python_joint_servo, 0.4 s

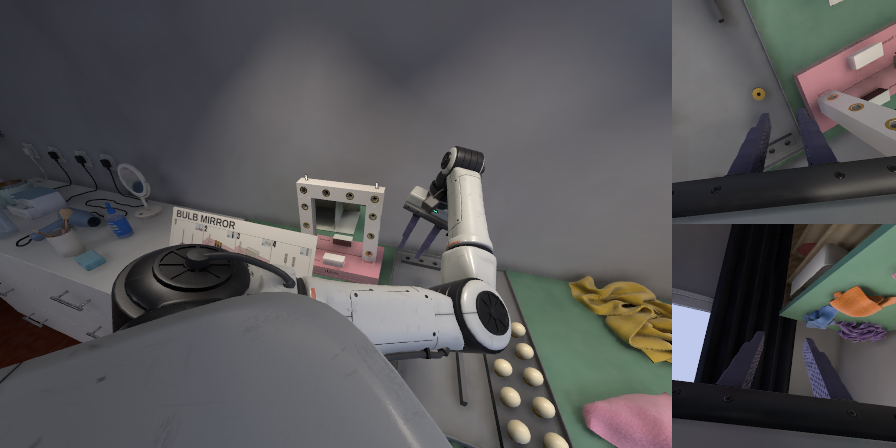R joints 103 56 -114 133 -151 93 -72, 527 -310 234, 78 -38 -50, 44 90 0, 56. L joints 68 -14 53 78 107 107 157, 505 446 163, -9 23 -97, -51 82 24, 39. Torso joints 398. Base. Head 65 33. Camera 108 81 568, 35 76 -55, 91 -42 0
right.servo_j([1.802, 0.981, -1.981, 2.319, -2.638, 1.617, -1.262])
right.gripper.move(0.056)
left.servo_j([1.192, -0.238, 0.919, 1.355, 1.865, 1.861, 2.733])
left.gripper.move(0.039)
torso.move(0.398)
base.move(0.000, 0.000, 0.000)
head.move(1.135, 0.577)

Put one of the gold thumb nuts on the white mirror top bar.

right.servo_j([1.804, 0.982, -1.980, 2.319, -2.636, 1.617, -1.263])
left.servo_j([1.115, -0.238, 1.098, 1.388, 2.059, 1.791, 2.725])
head.move(1.133, 0.577)
